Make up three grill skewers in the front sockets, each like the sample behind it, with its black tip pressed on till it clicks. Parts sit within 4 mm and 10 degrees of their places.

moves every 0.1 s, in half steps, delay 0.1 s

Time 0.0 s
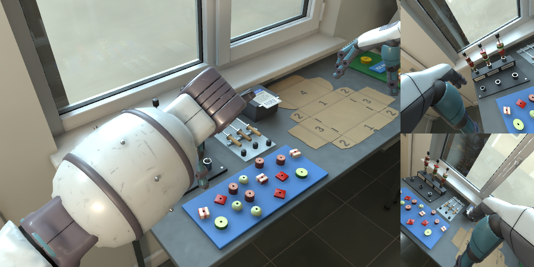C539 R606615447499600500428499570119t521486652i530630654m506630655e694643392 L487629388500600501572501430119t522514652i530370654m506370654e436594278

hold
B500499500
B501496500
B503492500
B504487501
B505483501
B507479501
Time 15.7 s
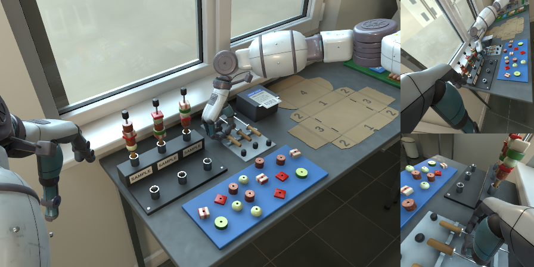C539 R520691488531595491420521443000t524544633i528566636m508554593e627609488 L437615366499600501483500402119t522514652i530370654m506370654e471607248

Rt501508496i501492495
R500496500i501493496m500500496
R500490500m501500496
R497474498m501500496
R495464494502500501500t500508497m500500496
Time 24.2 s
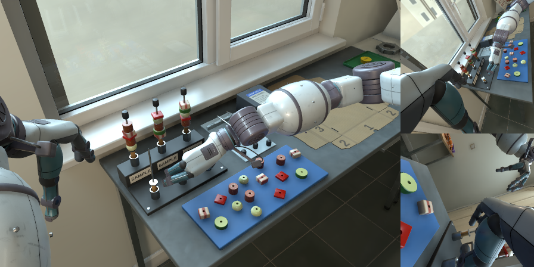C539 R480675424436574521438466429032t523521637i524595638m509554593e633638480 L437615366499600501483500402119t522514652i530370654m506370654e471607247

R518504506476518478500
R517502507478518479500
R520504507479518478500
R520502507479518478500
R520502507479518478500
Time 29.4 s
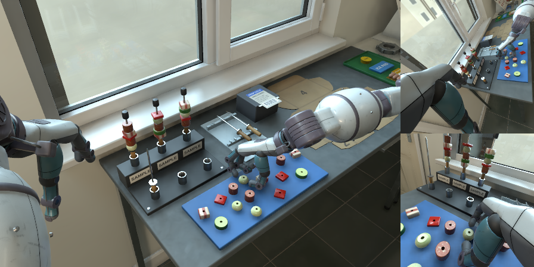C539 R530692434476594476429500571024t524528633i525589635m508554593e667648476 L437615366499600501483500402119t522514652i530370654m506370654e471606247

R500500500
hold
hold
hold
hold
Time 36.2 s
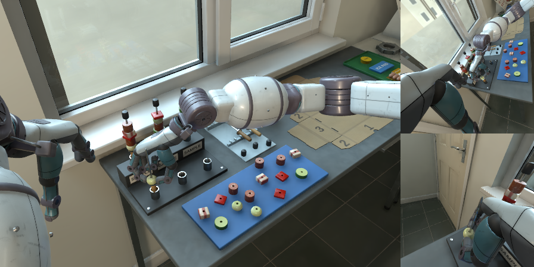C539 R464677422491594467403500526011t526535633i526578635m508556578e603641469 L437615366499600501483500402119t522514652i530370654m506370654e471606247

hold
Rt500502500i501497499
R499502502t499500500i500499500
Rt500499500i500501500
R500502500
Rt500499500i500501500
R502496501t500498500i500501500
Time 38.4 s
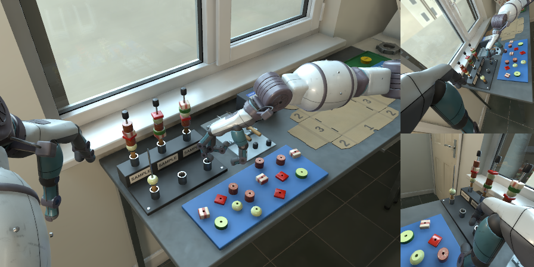C539 R516676440489594468405500530030t524523635i524593636m508554592e654637482 L437615366499600501483501402119t522514652i530370654m506370654e471607247

R596516528498502499500e606468497
R596514528e602460495
R596514528500502500500e601458489
R594516526e602456485
R592514527498502499500e596450483
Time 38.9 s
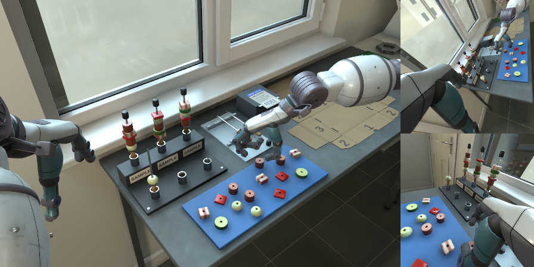C539 R543680447488594468405499532030t524523635i524593636m508554592e684629481 L437615366499600501483501402119t522514652i530370654m506370654e471607247

R581512524
R569510520500502497500
R549508514
R529506508
R512504504
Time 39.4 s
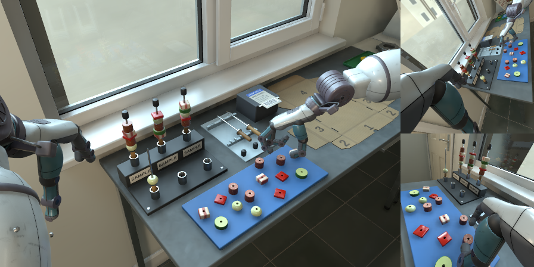C539 R561682452488594468406500534030t524523635i524593636m508554592e705617476 L438615366499600501483501402119t522514652i530370654m506370654e471607247

hold
hold
hold
hold
R496510502t500503498i500497499
R492522501500502503500t500505498i501495499
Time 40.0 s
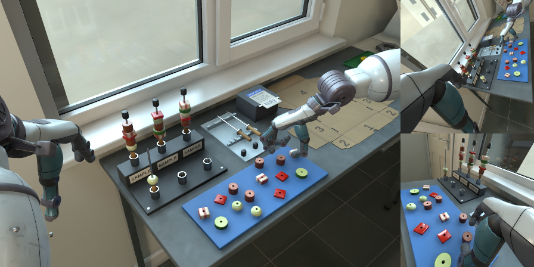C539 R562683453489594468406500534030t524523635i524593636m508554592e706616476 L437615366499600501483500402119t522514652i530370654m506370654e471607248

R492530501
R494530501500500500500i501496500
R497524500t500504500i501495500
R500518500i500495500
R500508500t500503500i500495500
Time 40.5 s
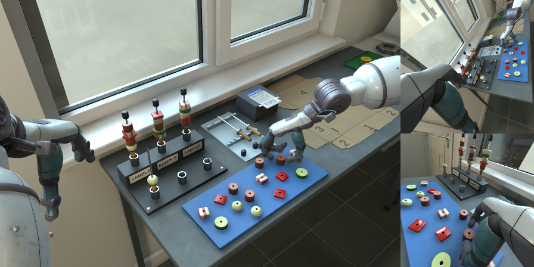C539 R561690453488594468406500534020t524529633i526585636m508554592e704620476 L437615366499600500483500402119t522514652i530370654m506370654e471607247

Rt500503500i500495500
Ri501495500
Rt500503500i501495500
R500496500t500503500i501495500
R500490500t500502500i500498500
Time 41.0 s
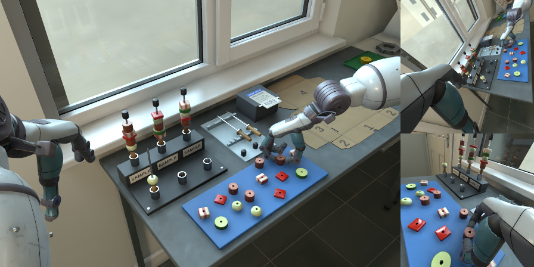C539 R561691453488594468406500534012t524534634i526578636m508554592e704620476 L437615366499600501483500402119t522514652i530370654m506370654e471607248

R500474500t500500499i500498499
R497460500t500503498i500497497m500500497
R481456496t501505498i501495497m500499496
R459458488500498500500t500504498m500500496
R434460482t500505498i501494498m500500496e438524521
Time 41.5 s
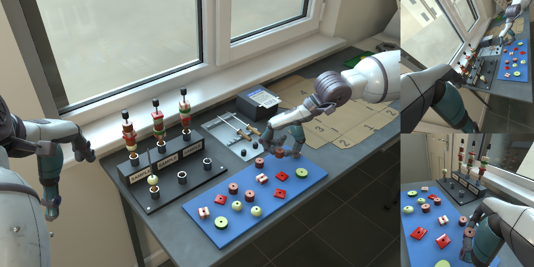C539 R558682452488594468406500534009t525535633i526577635m508554589e703619476 L438615366499600501483500402119t522514652i530370654m506370654e471607248

R416462479500498500500t500504499m500500496
R409462476500498500500m500500496
R407462475500496500500m500500496
R407460475
R407460475502498501500m500500496e393518514
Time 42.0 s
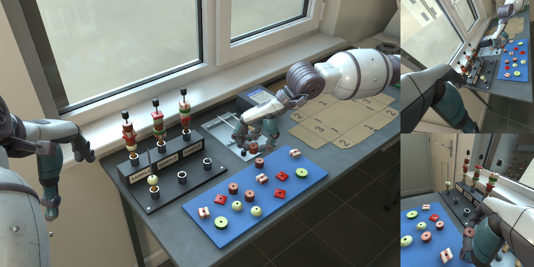C539 R535671446489594467405500532009t525536633i526576635m509554583e681628482 L437615366499600500483500402119t522514652i530370654m506370654e471606247

R407460475
R410460474500498500500
R410460474500498500500m500502499
R407460475502498501500
R407460475502498501500e395494495
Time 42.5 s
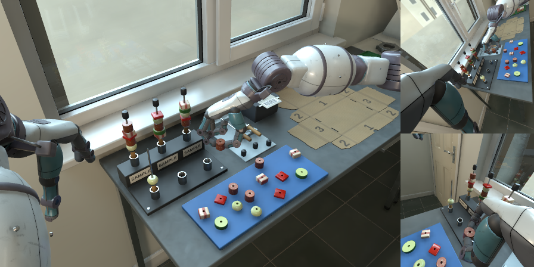C539 R509660440490594467405500530009t525536633i526576635m509555579e651631484 L437615366499600500483500402119t522514652i530370654m506370654e471606247

R407462475e397488492
R407460475502498501500e401486487
R408460473e401486483
R410462474500498503500e404484480
R412464476e409482476
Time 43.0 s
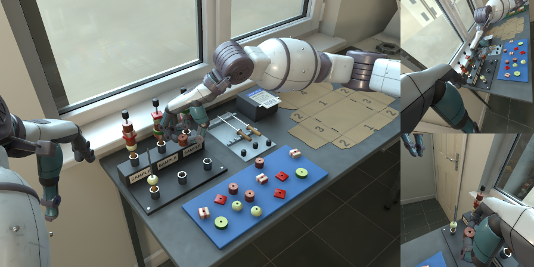C539 R484650433491594467404500528010t525536633i526576635m508556579e622628481 L437615366499600500483500402119t522514652i530370654m506370654e471606247

R419466479502498501500e419480476
R432472481e430480477
R453482486
R473488493
R488496499
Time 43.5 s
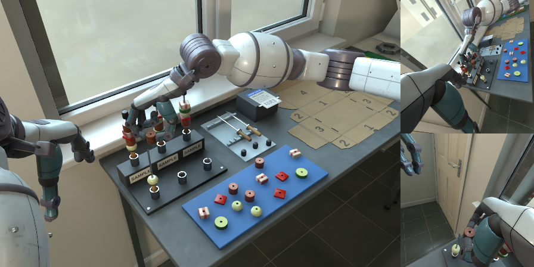C539 R466642428492594467403500526010t525536633i526576635m508556579e602623475 L437615366499600500483500402119t522514652i530370654m506370654e471606247

R497498500499500502500
hold
hold
hold
R499500492
R496500482
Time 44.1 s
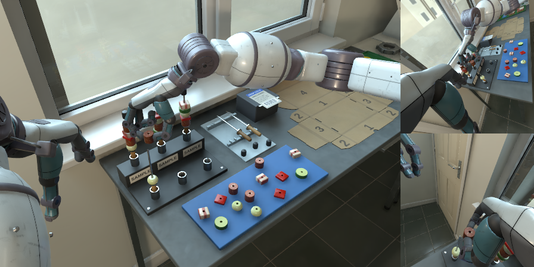C539 R465642427491594467403500526010t525536633i526576635m508556579e600623475 L437615366499600501483500402119t522514652i530370654m506370654e471607247

R495502476
R494502478
R496506485
R499510494
R501514498
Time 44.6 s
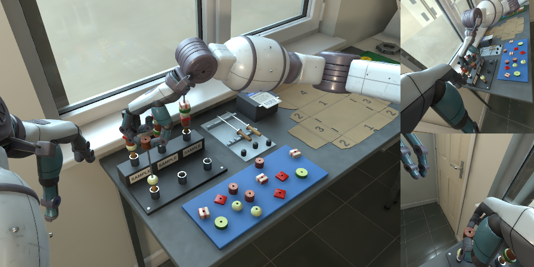C539 R464643422491594467403500526010t525536633i526576635m508556579e598624473 L437615366499600501483500402119t522514652i530370654m506370654e471607247

R500520500
R500534500
R500550500
R500568500e512528497
R500580500e514532495
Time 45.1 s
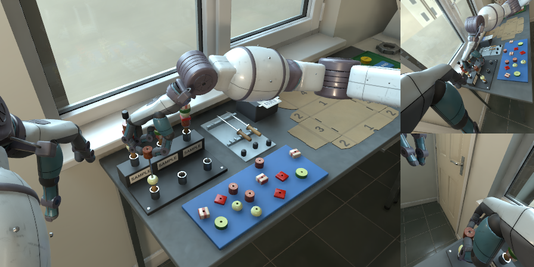C539 R464652422491594467403500526010t525536633i526576635m508556579e599629472 L437615366499600501483500402119t522514652i530370654m506370654e471607247

R500578500
R500564500
R500546500
R498528499
hold
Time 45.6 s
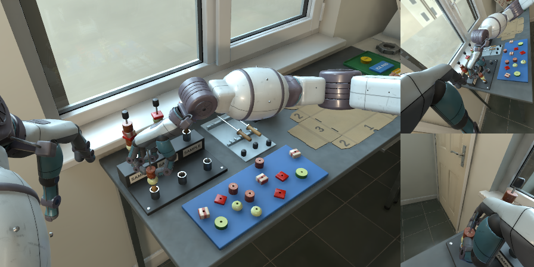C539 R464669423491594467403500526010t525536633i526576635m508556579e602637470 L437615366499600500483500402119t522514652i530370654m506370654e471607247

R500504500
hold
hold
hold
R500498500t500502499i501497499
Rt501500500i500499500
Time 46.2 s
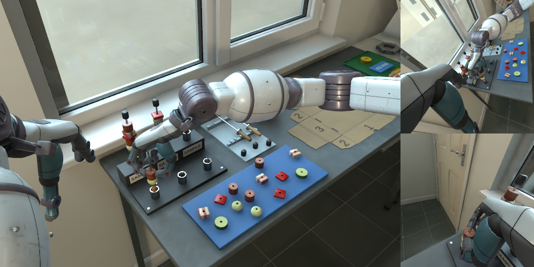C539 R464671423491594467403500526010t525536633i526576635m508556579e602638470 L437615366499600501483500402119t522514652i530370654m506370654e471607247

R500498500t500499500i500501500
hold
R500498500t500499500i500501500
R500494500t500498500
R500478500t500494501i499505499m500500501
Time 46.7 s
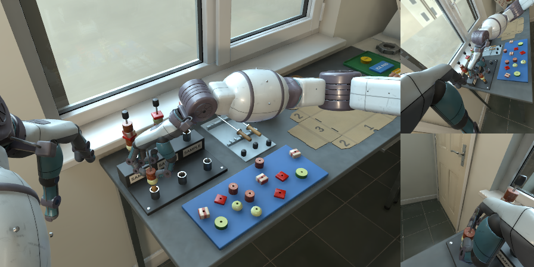C539 R464670423491594467403500526012t525535633i526578636m508556579e602638470 L437615366499600501483500402119t522514652i530370654m506370654e471607247

R504464501t499490500i498511499m500499506
R521464512t499490501i498512499m500498509e515478516
R541474522t498492505i498511503m500499509e537482524
R566490525t500496504m500500507e560496529
R585508519500502500500t500499501e579508530
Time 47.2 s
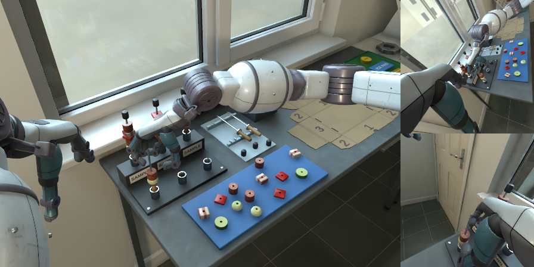C539 R468663425491594467404499526030t524522635i524592636m508554588e606634473 L437615366499600501483501402119t522514652i530370654m506370654e471606247

R595518512500504500500m500500503
R599524503498504499500
R600528498
R600528495498502499500
R599528493498504499500e595504512
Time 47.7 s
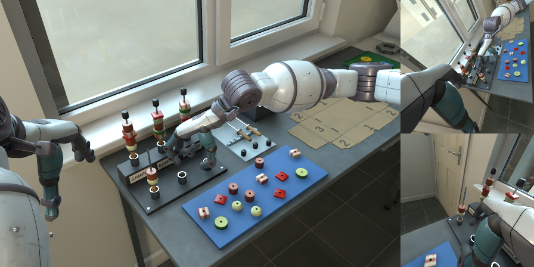C539 R493667427489594468404499529032t524522636i524595638m508554593e630638480 L437615366499600501483501402119t522514652i530370654m506370654e471607247

R601526489500504497500
R601524489500504497500
R601524487
R599524486498502499500
R599524486500504500500e597486496
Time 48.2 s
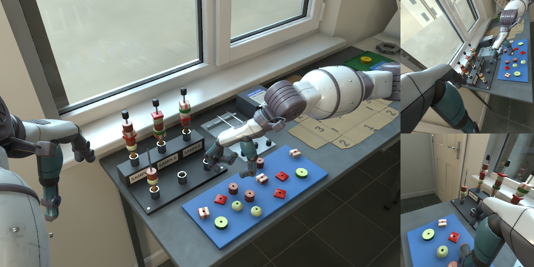C539 R521674424488594468405499533032t524522636i524595638m508554593e656639481 L437615366499600501483501402119t522514652i530370654m506370654e471607247

R599524486
R597522486498504499500
R587520489
R573516491500502497500
R552512493
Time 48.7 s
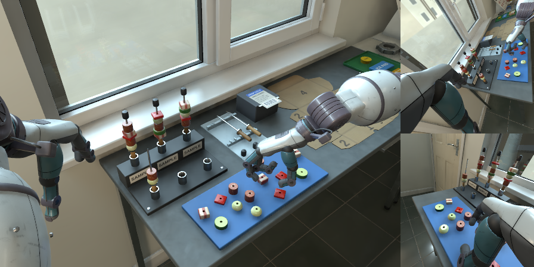C539 R547680421487594468407499536032t524522636i524595638m508554593e683634479 L437615366499600501483501402119t522514652i530370654m506370654e471607247

R531508495
R513504499
R503502500
hold
hold
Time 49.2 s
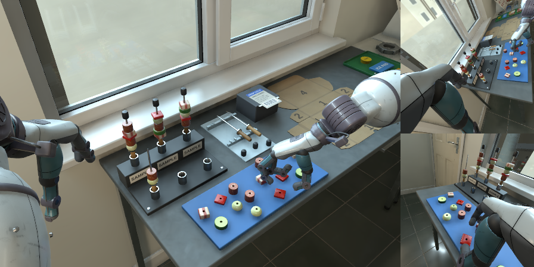C539 R555682420488594469407500537032t524522636i524595638m508554593e691632477 L437615366499600501483500402119t522514652i530370654m506370654e471607247

hold
R497514500t501504497i501496497
R493528503499502502500t500505497i501495497
R493538503i501495498
R496538502t500503499i500496500e498510496
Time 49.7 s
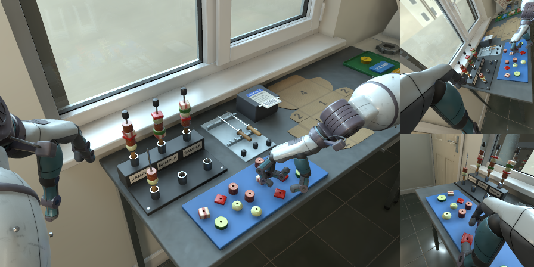C539 R554686420487594468407500537026t524525634i525591635m508554593e691633477 L437615366499600501483500402119t522514652i530370654m506370654e471607247

R497530500i500495500
R499518502i501495500
R500512500t500504500i500495500
Rt500504500i500495500
Rt500504500i501495500
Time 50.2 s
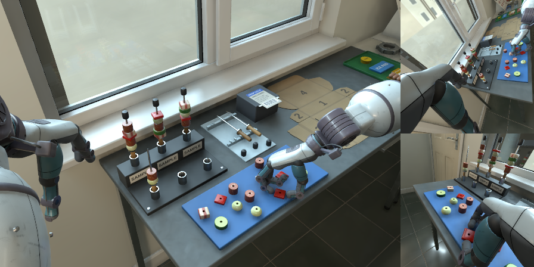C539 R554692420487594468407500537019t524529633i526583635m508554593e690636476 L437615366499600501483500402119t522514652i530370654m506370654e471606247

Rt500503500i501495500
R500496500t500503500i501495500
R500490500t500499500i500499500
R500474500t500502499i500498498m500500498
R497458500500498500500t500504498i500497497m500499496
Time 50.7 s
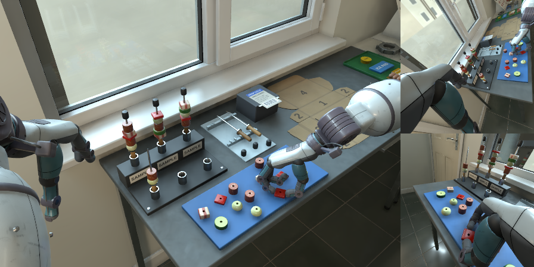C539 R554691420487594468407500537015t524531634i526579636m508554593e690635476 L437615366499600500483500402119t522514652i530370654m506370654e471607247

R479452502t500502499i500499499
R455456504500498500500t500502500i500497500m500500496
R431456507500496500500m500500496
R413456508e404510520
R405456508500496500500t500501499m500501497
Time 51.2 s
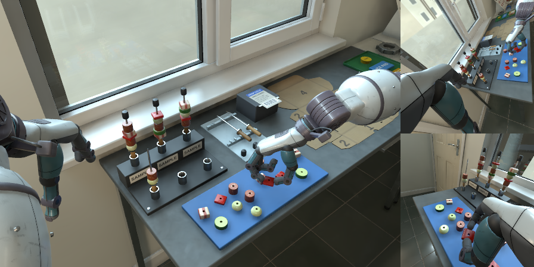C539 R542678421487594468406500535012t524534634i526579636m509554586e681635479 L437615366499600500483500402119t522514652i530370654m506370654e471606247

R405456508
R406454506500498500500
R406454506500496500500
R405454508e402490503
R404456510502498501500e406484501
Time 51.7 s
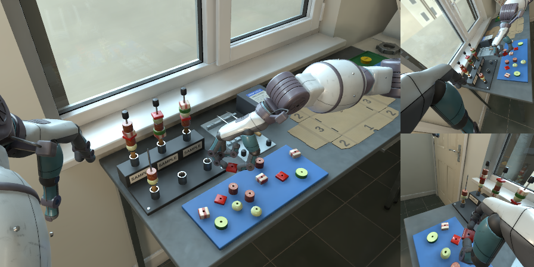C539 R514664424489594467405500532013t524534633i526579636m509555584e647636483 L437615366499600500483500402119t522514652i530370654m506370654e471607248

R407456509502498501500t500502499i501496498m500500499
R406456506502496501500m500500498
R405456508
R404458510502498501500m500500498
R404460507499498502500t500502498m500501498e412474486
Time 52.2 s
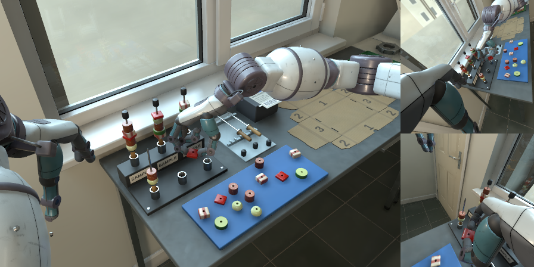C539 R488652426491594467404501529012t524534634i526578635m509555582e621631480 L437615366499600500483500402119t522514652i530370654m506370654e471606247

R406462506500496503500t500503498i500495498m500501498
R416466506i501494498m500501498
R429470506502498501500t500504498
R450480504
R469488502m500500499
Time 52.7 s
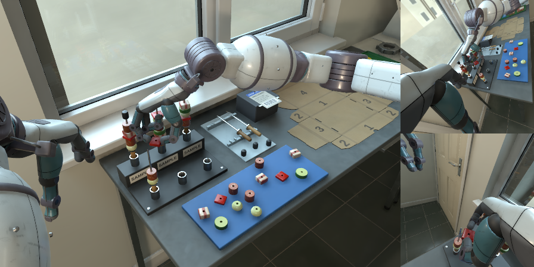C539 R468644428492594467403501526012t524535633i526579636m509556579e604625476 L437615366499600500483500402119t522514652i530370654m506370654e471607248

R486496502t500502499i501495498
Rt500500499i500496498
Ri500497498m500499502
Rm500499503
Rm500499504
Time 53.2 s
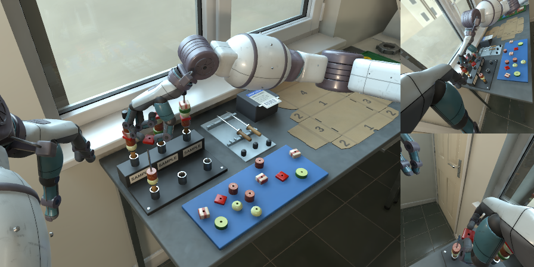C539 R465643428491594467403500526013t525534633i526578635m509555580e600624475 L437615366499600500483500402119t522514652i530370654m506370654e471607248

hold
hold
R497500490
R494500481
R493500475
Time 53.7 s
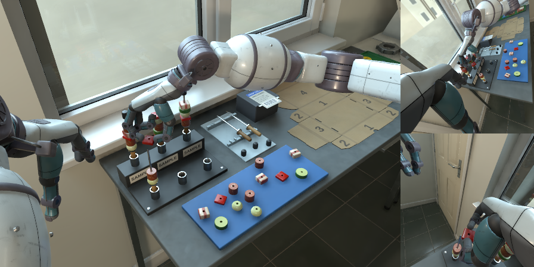C539 R465643427491594467403500526013t525534633i526579635m509555583e600624475 L437615366499600500483500402119t522514652i530370654m506370654e471607248

R495502476
R496506485
R499510494
R501514498
R500520500
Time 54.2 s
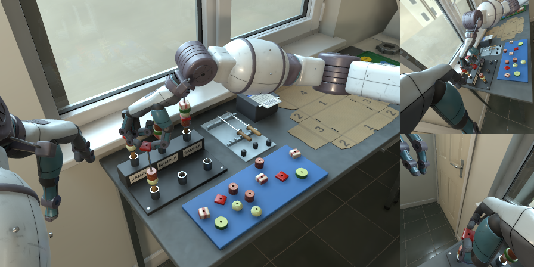C539 R464645422491594467403500526013t525534633i526579635m509555583e598625473 L437615366499600501483500402119t522514652i530370654m506370654e471607248

R500538500e508514499
R500556500e512522497
R500570500e512532494
R500574500e511536491
R500558500e510530493
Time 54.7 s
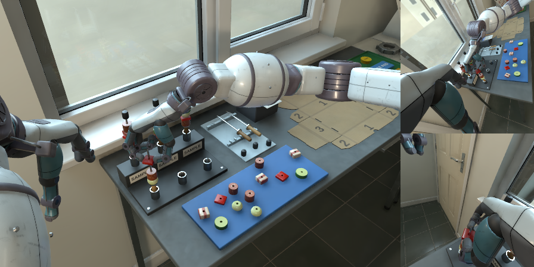C539 R464659422491594467403500526013t525534633i526579635m509555583e600630472 L437615366499600501483500402119t522514652i530370654m506370654e471606247

R500534500e506518495
R500518500e504510498
Re502502501
hold
hold
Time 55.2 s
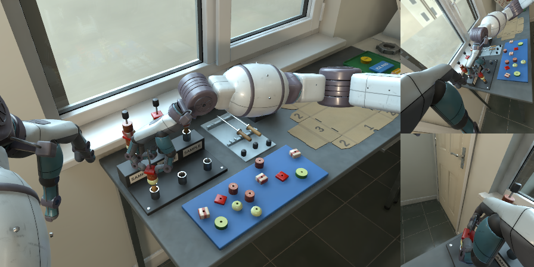C539 R464666423491594467403500526012t525534633i526579635m509555583e601635471 L437615366499600501483500402119t522514652i530370654m506370654e471607247

hold
Ri500499500
R500498500t500500499i500499500
Rt500499500i500501500
hold
Rt500499500i500501499
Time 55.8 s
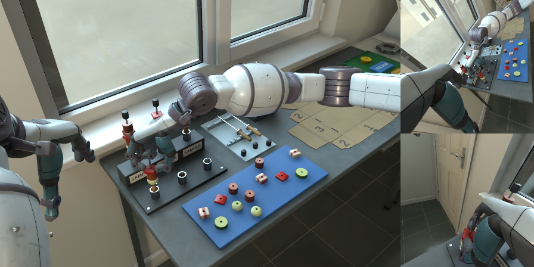C539 R464665423491594467403500526014t525533633i526580635m509555583e601635471 L437615366499600501483500402119t522514652i530370654m506370654e471607247

R500494500t500498500i500501500
R500478500t500494500i499505500
R500456497t500491501i499510500m500500505
R498432496t499491505i498512501m500500507
R500418493t499495503m500500507e484458508
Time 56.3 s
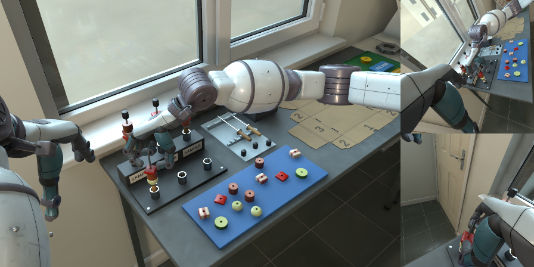C539 R464660422491594467404500526023t524527633i525586635m509555584e601633472 L437615366499600500483500402119t522514652i530370654m506370654e471607247

R511428481500496500500t500499500m500500505e493462510
R526452467500490500500e503478510
R547486452498482499500e516500509
R563514444498478499500m500500501e529516508
R567544452498474499500e541530508
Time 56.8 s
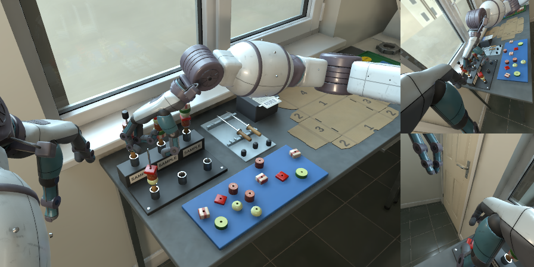C539 R471646413494594466401500517031t524522635i524594636m509554592e602627474 L437615366499600501483500402119t522514652i530370654m506370654e471607247

R565564468498474499500e549538508
R561580480498474499500e553542506
R557584489498474499500
R555586493498476499500
R556586491498476499500
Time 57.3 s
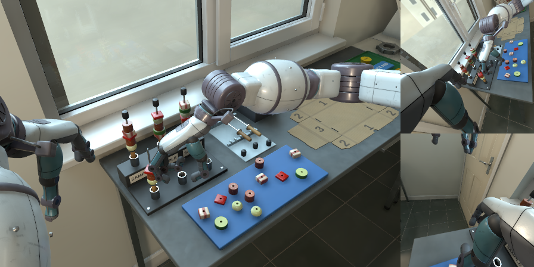C539 R486662407501594466400500496031t524522635i524594636m509554593e613636476 L437615366499600501483501402119t522514652i530370654m506370654e471606247

R549574494500480500500
R539560494500484500500
R528542496498488499500
R518528496498492499500e513504502
R508512499
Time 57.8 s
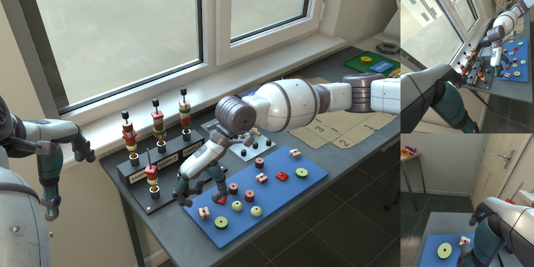C539 R499681405507594466402500479031t524522635i524594636m509554593e624644475 L437615366499600501483500402119t522514652i530370654m506370654e471606247

hold
hold
hold
hold
R496514499500498500500t500504499i501496499
R492528497t500505499i501494499
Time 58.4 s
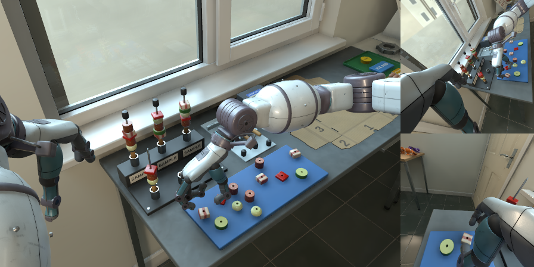C539 R500682405508594466403500477031t524522635i524594636m509554593e624644476 L437615366499600501483500402119t522514652i530370654m506370654e471606247

R492536497t500505499
R494536498i500496500
R498528499i501495500
R500518500t500503500i501495500
R500510500t500504500i501495500
